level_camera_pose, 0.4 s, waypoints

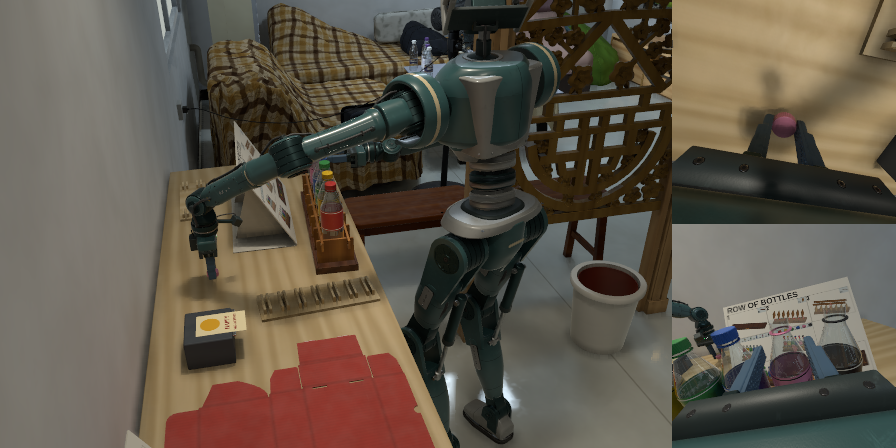R -65 766 1847, -99 -1 -12, -12 0 99, 54. L -373 919 1437, 0 100 -1, 19 -1 -98, 30. Base. Camera 971, -2 48 88, 100 4 0
R484691712401499488488500599054 L407730609500600499519499402030 B500500500

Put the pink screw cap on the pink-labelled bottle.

R478692711401499488488500599046 L423714621500600500545500411024
